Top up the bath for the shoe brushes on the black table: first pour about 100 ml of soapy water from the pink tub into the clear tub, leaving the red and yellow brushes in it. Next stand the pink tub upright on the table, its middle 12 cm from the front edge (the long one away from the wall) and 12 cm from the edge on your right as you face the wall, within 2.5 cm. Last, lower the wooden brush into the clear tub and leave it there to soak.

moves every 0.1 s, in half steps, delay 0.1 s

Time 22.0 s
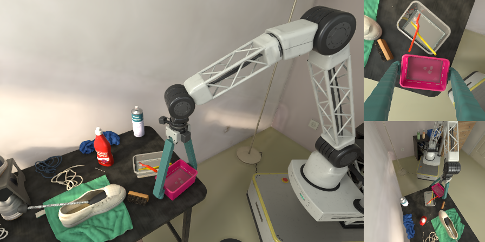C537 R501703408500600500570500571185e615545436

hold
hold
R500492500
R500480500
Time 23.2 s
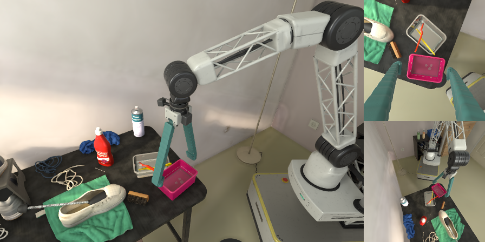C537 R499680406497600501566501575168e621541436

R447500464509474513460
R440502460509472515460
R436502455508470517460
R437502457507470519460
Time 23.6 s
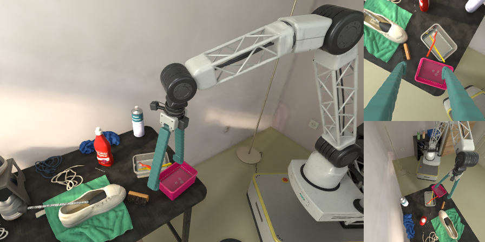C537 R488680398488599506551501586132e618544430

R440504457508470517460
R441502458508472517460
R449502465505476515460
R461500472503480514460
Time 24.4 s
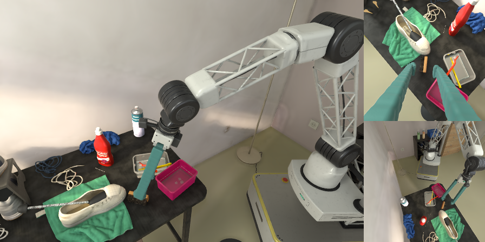C537 R470680386471595508524499597060e616547423

R501498498499500502500
hold
hold
R500508500
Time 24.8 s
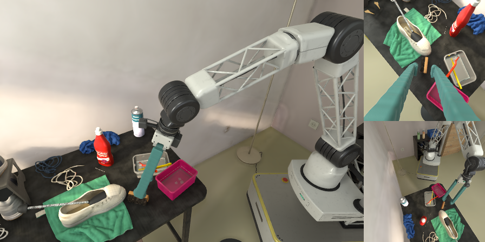C537 R470680386470595507523500597052e617546424

R500520500
R500538500
R500552500
R500562500
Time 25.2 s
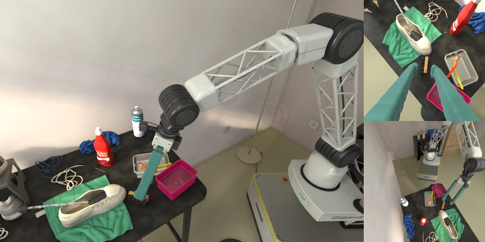C537 R470686386470595507523500597052e615547423

R500562500
R500554500
R500542500
R500530500
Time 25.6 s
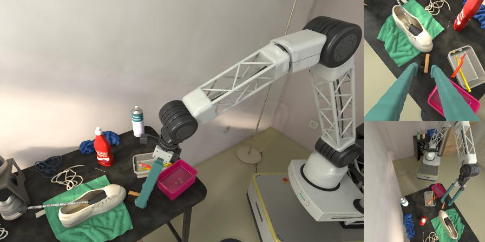C537 R469698386470595507523500597052e612550422

R500520500
R500510500
hold
hold
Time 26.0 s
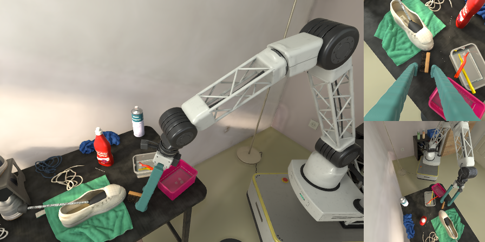C537 R469702386470595507523500597052e611551421

R502498501500500500480
hold
hold
hold
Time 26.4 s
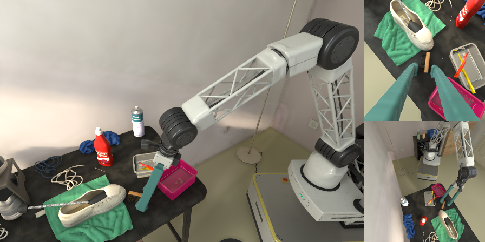C537 R470702386470595507523500597052e611550421

hold
hold
R500500500
hold
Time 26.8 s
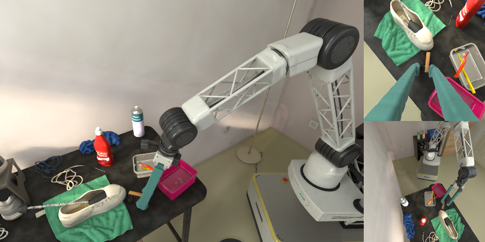C537 R470702386470595507523500597035e611550421

hold
R500500500500500500496
hold
hold
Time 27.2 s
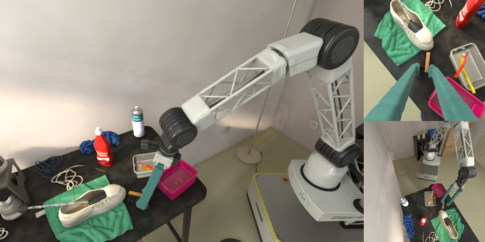C537 R470702386470595507523500597035e611550421

hold
hold
hold
hold
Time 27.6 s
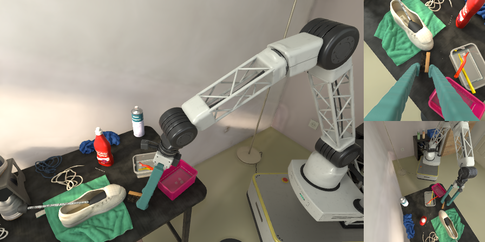C537 R470702386470595507523500597035e611550421

R500492500
R500480500
R500460500
R500444500
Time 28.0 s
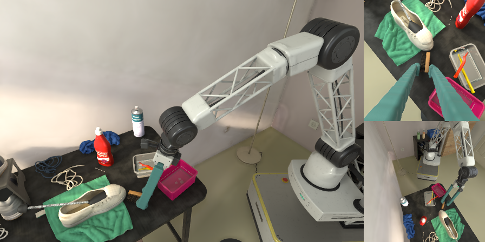C537 R470699386470595507523500597035e612549422

R500424500
R501414503
R501420506
R501438513
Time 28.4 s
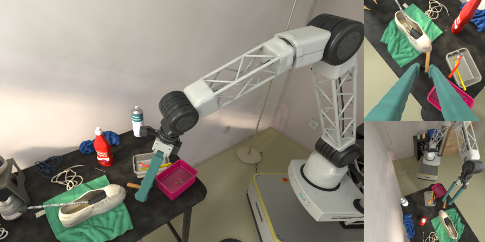C537 R470683386470595507523500597035e617546424

R506462528
R509478541
R509490539
R506496528
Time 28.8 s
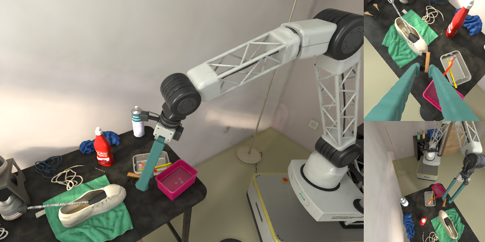C537 R471676392470595507523500597035e620543428

hold
R501500503
hold
hold
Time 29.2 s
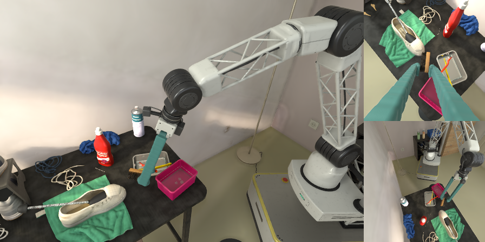C537 R471676394470595507523500597035e620543428

hold
R504500509499500497500
R505498522497500493500
R509496541497500486500
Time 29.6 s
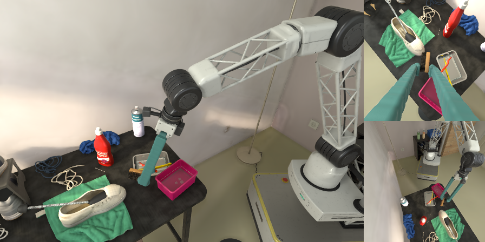C537 R472676395471596507523500597035e620543429

R513494561495498478500
R521494582495498471500
R525492599493498467500
R526492604492498464500
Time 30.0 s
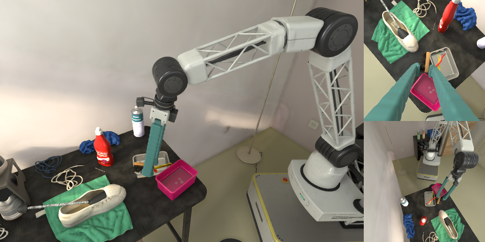C537 R475675409487599503522500598035e611547438

R525494602495496463500
R522498585496496469500
R518508568497498475500
R510530544499500483500
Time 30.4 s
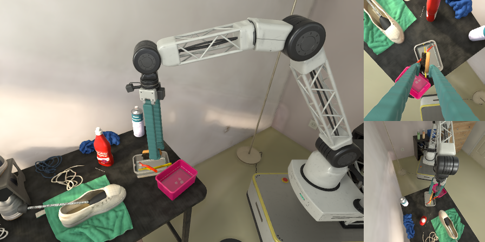C537 R480674429509600497520501598035e596557447

R505550525502500489500
R505560508
R502560501
R500550500
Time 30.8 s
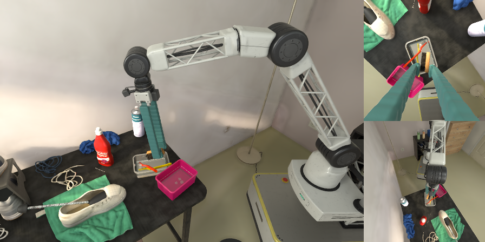C537 R481684433516599497520500598035e591561448

R500536500
R500524500
R500518500499500502510
R500510500499500502508
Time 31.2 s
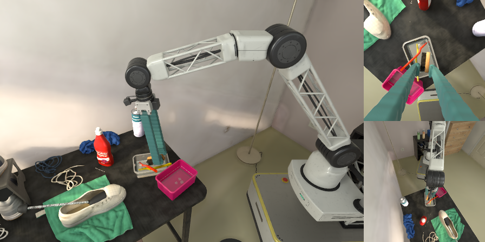C537 R481691433516599497520500598035e590562448

hold
R500498500500500500500
hold
hold
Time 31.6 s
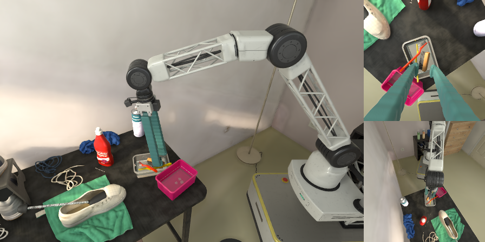C537 R481692433515599497520500598043e590562448

hold
hold
hold
hold
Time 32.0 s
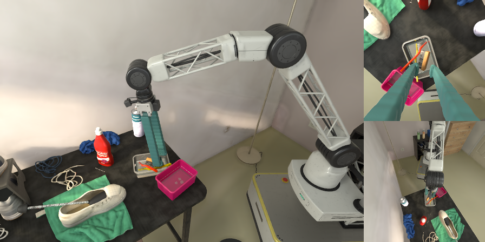C537 R481692433515599497520500598043e590562448

R500492500
R500482500
R500466500
R502454501500500500540
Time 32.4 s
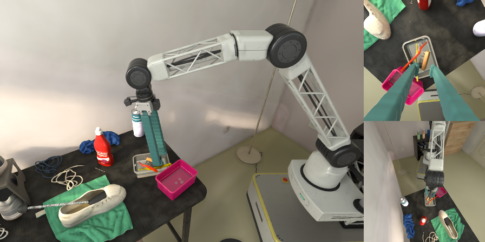C537 R481690433515599497520500598043e591561448

R506438502501500503540
R511426502501500506540
R527424503502500508540
R540430504503500514540
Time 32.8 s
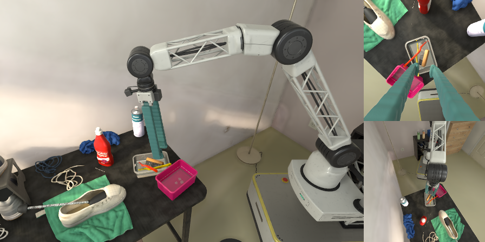C537 R483676434512599497520500598048e599554449

R543440504504500517540
R536452504502500515540
R524472503504500509540
R517480504501500506500
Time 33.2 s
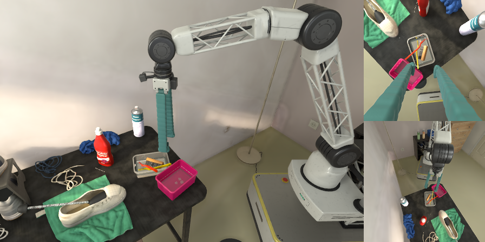C537 R491665434502600499520500598083e617542449

hold
R503496502500500500500
hold
hold
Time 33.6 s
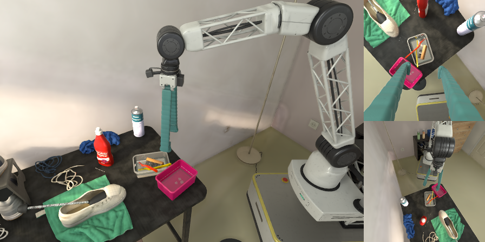C537 R492664435500600500520500598110e619541449

hold
hold
hold
hold
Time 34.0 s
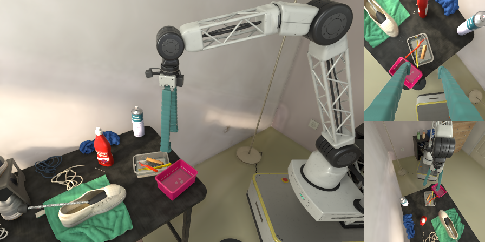C537 R492664435500600500520500598110e619541449

hold
hold
hold
hold
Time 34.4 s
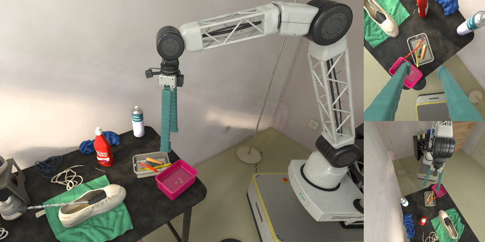C537 R492664435500600500520500598110e619541449

hold
hold
hold
hold
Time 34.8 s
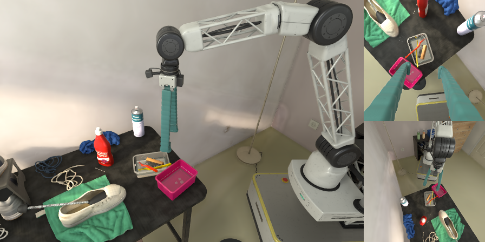C537 R492664435500600500520500598110e619541449

hold
hold
hold
hold
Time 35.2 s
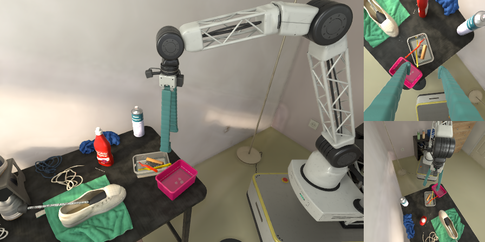C537 R492664435500600500520500598110e619541449

done
